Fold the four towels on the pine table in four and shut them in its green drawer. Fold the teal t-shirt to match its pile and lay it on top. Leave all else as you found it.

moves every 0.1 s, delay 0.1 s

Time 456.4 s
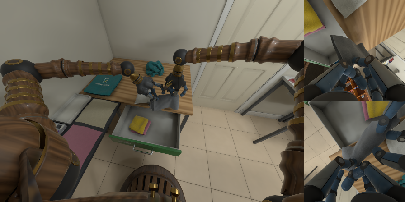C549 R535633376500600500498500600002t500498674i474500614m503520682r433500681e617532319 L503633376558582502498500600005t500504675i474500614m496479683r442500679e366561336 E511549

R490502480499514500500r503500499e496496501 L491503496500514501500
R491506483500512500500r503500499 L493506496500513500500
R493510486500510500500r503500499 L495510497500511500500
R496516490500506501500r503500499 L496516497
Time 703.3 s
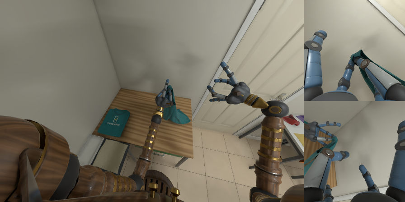C549 R594602373441514580578482561051t500465679i646500657m500535679r356500659e622657236 L531640408536458583592500460000t500509683i615500677m500491683r385500677e472672250 E511549

hold
hold
hold
hold
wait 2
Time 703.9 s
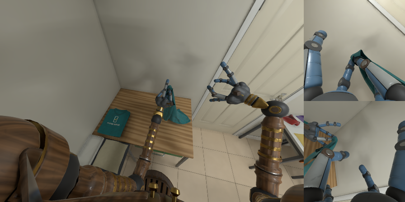C549 R594602373441514580578482561051t500465679i646500657m500535679r356500659e622657236 L531640408536458583592500460000t500509683i615500677m500491683r385500677e472672250 E511549

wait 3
L496497499498500502500
L494495499496501505500
L491493499494502508500
L489492500492502509500
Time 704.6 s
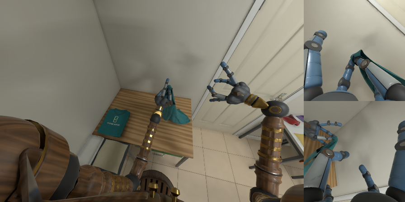C549 R594602373441514580578483561051t500465679i646500657m500535679r356500659e621657236 L529639408540465585591504459000t500509683i615500677m500491683r385500677e461675252 E511549

L489492500493501508500
L491493499495500507500e471502514
L495494498496501506500e484501509
L496494497496502505500
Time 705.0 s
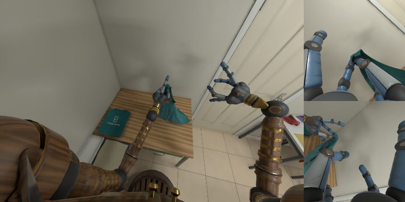C549 R594602373441514580578482561051t500465679i646500657m500535679r356500659e622657236 L527637409544477587590510457000t500509683i615500677m500491683r385500677e448677258 E511549

L495494498496502505500
L491492499494502508500
L488490500492502511500
L488489500491502512500
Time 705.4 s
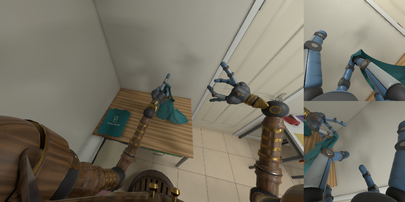C549 R594602373441514580578482561051t500465679i646500657m500535679r356500659e622657236 L525634409549491587587517453000t500509683i615500677m500491683r385500677e444677262 E511549

L489489500491502512500
L489489501491502512500e478495534
L489489501491502512500
L490488501491503512500
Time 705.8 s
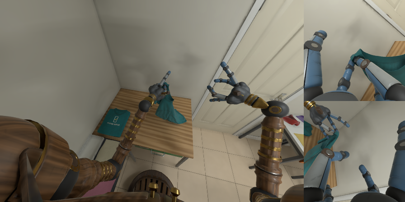C549 R594602373441514580578482561051t500465679i646500657m500535679r356500659e622657236 L521631410551512585581526448000t500509683i615500677m500491683r385500677e436675274 E511549

L490488501490503512500
L489489501490502512500
L490489501491502512500
L490488502491503512500
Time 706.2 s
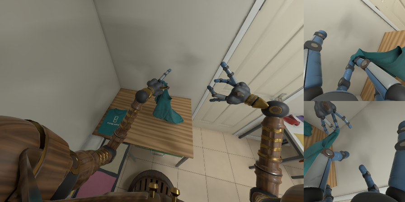C549 R594602372441514580578482561051t500465679i646500657m500535679r356500659e622657236 L517627410549533581574533441000t500509683i615500677m500491684r385500677e425668294 E511549

L491486501491503512500
L493483501493503512500e481467552
L495480501496505512500
L497476501499507512500
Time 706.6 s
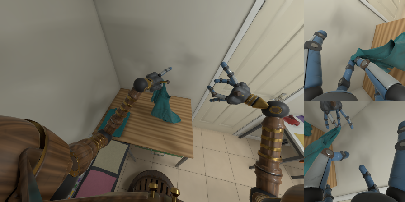C549 R594602372441514580578482561051t500465679i646500657m500535679r356500659e622657235 L514621411546549574564540434000t500509683i615500677m500491684r385500677e418655314 E511549

L498472500502509512500
L499470500503509512500
L500470500503509512500e489464534
L500469501504509511500e490462533
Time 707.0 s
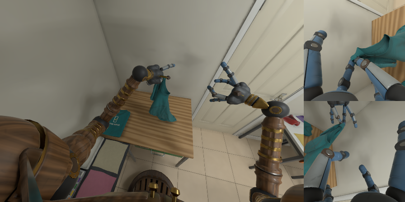C549 R594602372441514580578482561051t500465679i646500657m500535679r356500659e622657235 L515609411545555570546553429000t500509683i615500677m500491684r385500677e413641330 E511549

L500469501504509511500e492463530
L500470501503509511500e495462528
L500469501503509512500
L501469500504510512500
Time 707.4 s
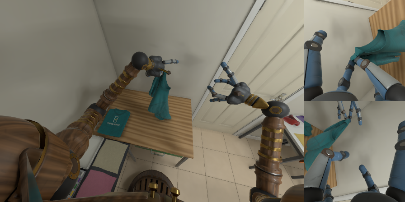C549 R594602372441514580578482561051t500465679i646500657m500535679r356500659e622657235 L515596412545559567526564427000t500509683i615500677m500491684r385500677e410624342 E511549

L501469500504510511500
L500469500503509511500
L501469500503509511500e499460519
L503468501503510511500e500458518
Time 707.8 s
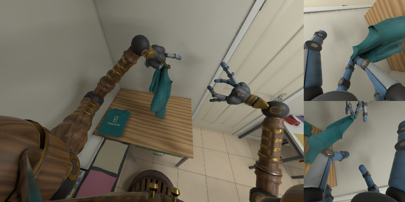C549 R594602372441514580578482561051t500465679i646500657m500535679r356500659e622657235 L517583412543563564503570429000t500509683i615500677m500491684r385500677e410608351 E511549

L503466502503510511500e504457517
L505465501502511510500e507459515
L507465501501512509500e509460513
L508464502500512509500e511460512
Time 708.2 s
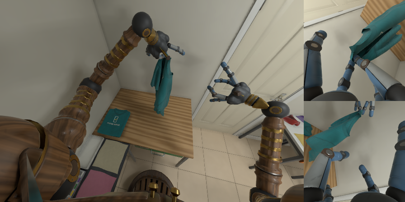C549 R594602372441514580578482561051t500465679i646500657m500535679r356500659e622657235 L519569414543568559480571433000t500509683i615500677m500491684r385500677e412589358 E511549

L508464502500511509500e514458511
L508464502501511509500e515458509
L508463502501512509500
L508464502501512509500
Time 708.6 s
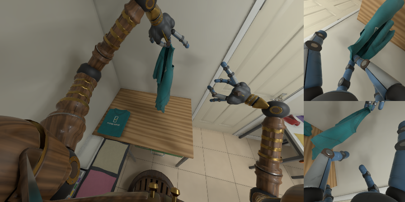C549 R594602372441514580578482561051t500465679i646500657m500535679r356500659e622657235 L524553415543574552458567439000t500509683i615500677m500490684r385500677e418570361 E511549

L507465502501511508500
L506471501501509507500
L504479500501506505500
L501489500501503503500
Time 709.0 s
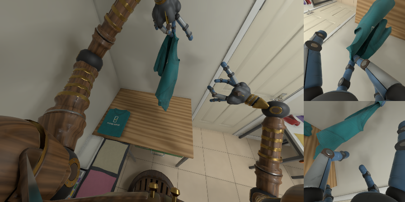C549 R594602372441514580578482561051t500465679i646500657m500535679r356500659e622657235 L527541416541578546443562446000t500509683i615500677m500490684r385500677e424557362 E511549

hold
hold
hold
hold
